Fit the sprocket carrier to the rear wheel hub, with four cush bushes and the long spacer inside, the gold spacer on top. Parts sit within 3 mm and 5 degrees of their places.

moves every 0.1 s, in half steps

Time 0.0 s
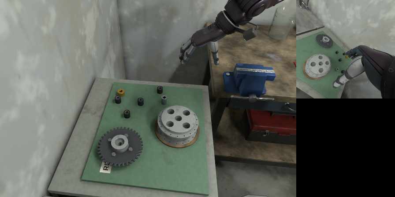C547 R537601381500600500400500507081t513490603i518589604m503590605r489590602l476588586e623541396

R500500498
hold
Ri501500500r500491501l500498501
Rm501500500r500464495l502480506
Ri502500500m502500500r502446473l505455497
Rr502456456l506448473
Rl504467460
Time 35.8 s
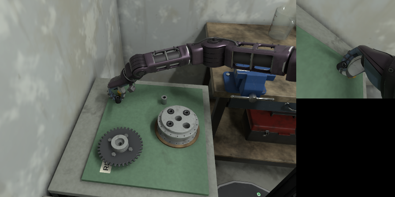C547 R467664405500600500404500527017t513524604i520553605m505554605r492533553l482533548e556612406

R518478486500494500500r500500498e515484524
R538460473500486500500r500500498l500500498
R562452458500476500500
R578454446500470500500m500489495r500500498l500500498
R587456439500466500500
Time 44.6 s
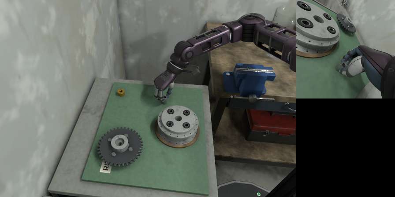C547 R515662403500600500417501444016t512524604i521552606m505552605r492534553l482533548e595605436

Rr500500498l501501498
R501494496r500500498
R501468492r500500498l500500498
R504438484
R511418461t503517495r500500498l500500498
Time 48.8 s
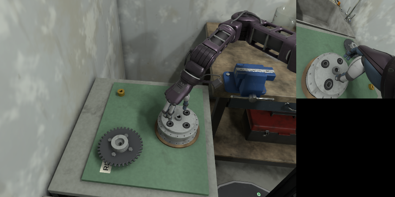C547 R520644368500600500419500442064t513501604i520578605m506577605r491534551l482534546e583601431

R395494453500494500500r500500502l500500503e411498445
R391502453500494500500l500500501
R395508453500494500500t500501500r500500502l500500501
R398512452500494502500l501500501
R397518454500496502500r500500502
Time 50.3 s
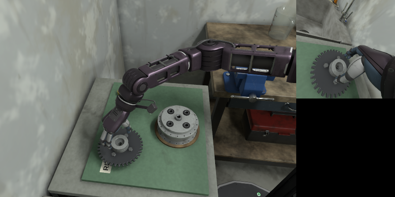C547 R474652348500600500424500435066t513500605i520579606m506579605r491534555l482533550e549607395

R502532498t500505500i500496500m500495500
R502526498t500505500i500496500m500495500
R500516498t500505500i500496500m500495500
Rt500505500i500496500m500495500
Rt500504500i500496500m500495500
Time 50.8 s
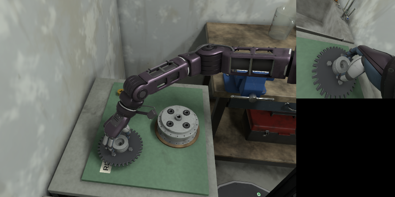C547 R474657347500600500424500435051t513507604i520572605m506570605r491534555l482533550e549610395

Rt500499500i500496500m500495500
Ri500496500m499500500
Ri500495500m500501500
Ri500495500
Ri500495500
Rt500509500i500497500m500496500
Rt502526497i499489499m499488498r500500498l501500498
Rt503540490i498482497m499481495
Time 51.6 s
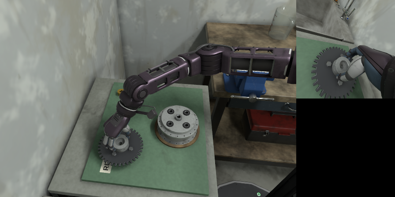C547 R474657348500600500424500435048t513507605i520567606m505568605r491534555l482533550e549610395

Rt504542487i498479495m499481494r500500498
Rt504542486i498477494m500479493r500500498l500500498
Rr500500498
R503494496r500500498l500500498
R502486498r500500498l501500498e503488506
R508464499e504476515
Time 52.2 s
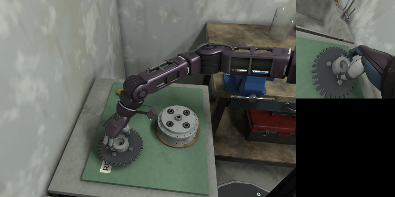C547 R474657348501600500424501435045t513509605i520567605m506567605r492534551l482533546e549609395

R518440504500504502500r500500498l500501498e505468525
R539424511500510502500e522458549
R562420523500514502500e533462565
R579430531500518500500r500501498l500501499e548468575
R586446534500520500500e553476572
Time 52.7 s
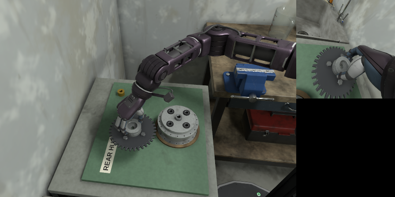C547 R485642352499600500418500442045t513509605i520567605m506567605r492534549l482534544e556601408

R590460537500522498500e557478568
R590468535500524498500e560484563
R592476537500524500500e565486559
R594482537500522500500e569488556
R594488537500522498500r500501499e568490550
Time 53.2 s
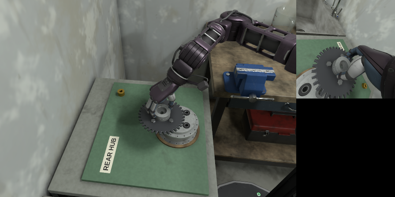C547 R511636364499600500408499462045t513509605i520567605m506567605r492535547l482535543e572597425

R588496534500522498500e565494541
R573508528500518498500
R552510519500514500500
R527506508
hold
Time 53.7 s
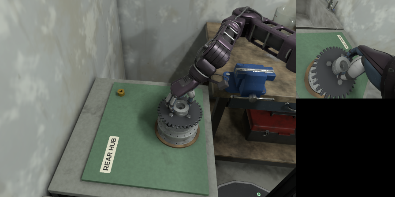C547 R525638370499600500404499473045t513509605i520567605m506567605r492536547l482535543e585598432

R500494498
hold
hold
R503494496500500498500
R501496496499502496500
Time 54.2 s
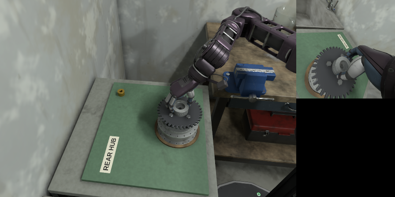C547 R524639369501600500404501473045t513509605i520567605m506567605r492536547l482535543e585598432

R498498498
R500500498
R502502498
R503504496
R503506496
